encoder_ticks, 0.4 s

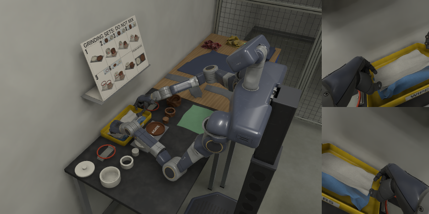R joints 31 72 -101 69 29 -34 75, 684 -121 65, 26 17 -95, 97 0 26, 14, tips 15 26 124, 15 67 126, 7 44 74, -10 41 65, -21 39 59. L joints 11 36 -25 67 20 -46 14, 682 101 64, 24 -31 -92, -97 0 -26, 14, tips 15 -26 124, 15 -68 126, 6 -43 74, -10 -40 66, -21 -39 59. Torso joints 604. Base. Camera -92 982 1170, 38 -68 -63, -87 -49 1
2404,2863,895,2828,2373,1660,2898,14,15,26,124,15,67,126,7,44,74,-10,41,65,-21,39,59,2172,2457,1760,2814,2279,1528,2212,14,15,-26,124,15,-68,126,6,-43,74,-10,-40,66,-21,-39,59,604,0,0,2048

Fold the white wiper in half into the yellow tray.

2376,2905,865,2802,2495,1657,2854,23,15,20,125,15,72,126,7,44,74,-10,41,65,-21,39,59,2159,2492,1762,2784,2278,1475,2231,21,15,-21,124,15,-73,126,6,-43,73,-10,-40,66,-22,-40,59,604,0,0,2048
